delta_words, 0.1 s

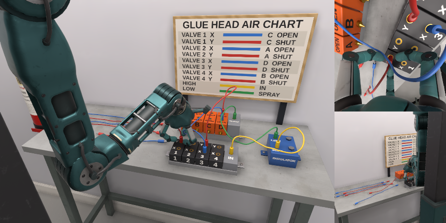R 25 480 655, 5 98 17, -40 17 -90, 28, tips 0 -23 137, 19 11 137, -19 11 136. Base. Camera 534, -3 48 87, 100 5 0

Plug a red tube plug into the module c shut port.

R up 8 open 12t500492500i507504500m493504500 B500500500
